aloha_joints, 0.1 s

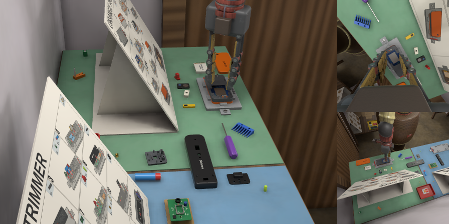R joints 46 17 33 104 0 25 -95, 368 -356 873, 1 -1 -100, 75 -66 1, 38. Torso joints 246. Base. Camera 839 571 1418, -29 -80 -53, -94 33 2
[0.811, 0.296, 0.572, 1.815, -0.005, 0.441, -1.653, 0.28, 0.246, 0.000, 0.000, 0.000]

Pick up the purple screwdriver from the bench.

[0.753, 0.265, 0.592, 1.849, -0.033, 0.404, -1.184, 0.21, 0.246, 0.000, 0.000, 0.000]
